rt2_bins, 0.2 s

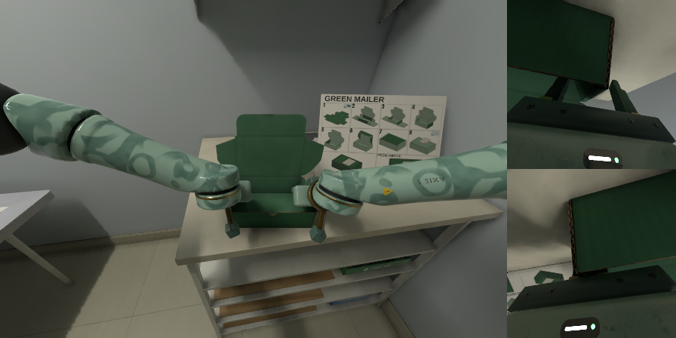R 617 -103 859, 66 7 -74, -11 99 0, 9. L 598 111 870, 67 7 -74, -11 99 0, 70. Base. Head 6 34. Camera 239 10 1212, 82 9 -56, 11 -99 0

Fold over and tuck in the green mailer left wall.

0 127 128 128 127 128 128 151 128 128 128 128 128 127 184 128 128 128 128 128
